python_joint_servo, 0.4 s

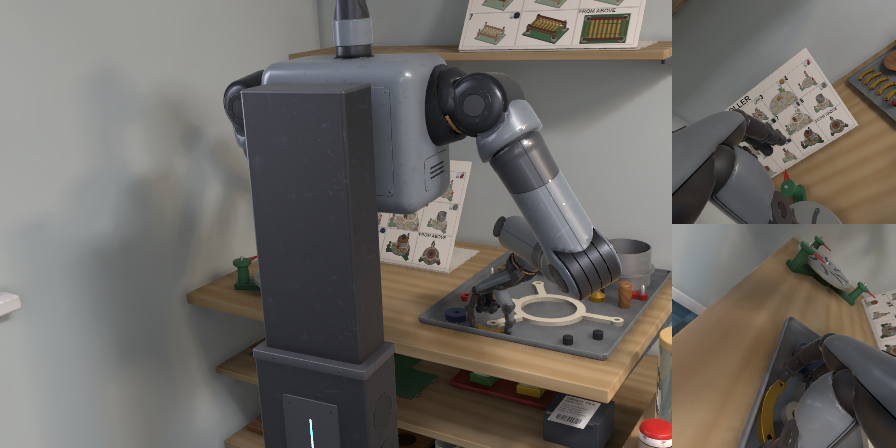R joints -7 36 -33 113 53 -59 -49, 365 -121 821, -1 1 -100, 20 98 0, 42, tips 16 6 123, 27 86 125, 6 44 72, -13 40 65. L joints 8 -2 1 144 -3 -114 -1, 434 259 1146, 0 0 -100, -100 0 0, 96, tips 17 13 122, 29 -106 123, 6 -107 125, -18 -107 121. Torso joints 795. Base. Camera -1130 -647 1530, 82 49 -29, 49 -87 -7
right.servo_j([-0.130, 0.631, -0.581, 1.980, 0.921, -1.034, -0.854])
right.gripper.move(0.042)
right.move_thumb(0.016, 0.006, 0.123)
right.move_index(0.027, 0.086, 0.125)
right.move_middle(0.006, 0.044, 0.072)
right.move_ring(-0.013, 0.040, 0.065)
left.servo_j([0.142, -0.040, 0.013, 2.508, -0.056, -1.997, -0.019])
left.gripper.move(0.096)
left.move_thumb(0.017, 0.013, 0.122)
left.move_index(0.029, -0.106, 0.123)
left.move_middle(0.006, -0.107, 0.125)
left.move_ring(-0.018, -0.107, 0.121)
torso.move(0.795)
base.move(0.000, 0.000, 0.000)

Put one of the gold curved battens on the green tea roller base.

right.servo_j([-0.131, 0.636, -0.576, 1.979, 0.929, -1.034, -0.860])
right.gripper.move(0.027)
right.move_thumb(0.017, 0.017, 0.123)
right.move_index(0.026, 0.075, 0.125)
right.move_middle(0.006, 0.044, 0.068)
right.move_ring(-0.013, 0.040, 0.060)
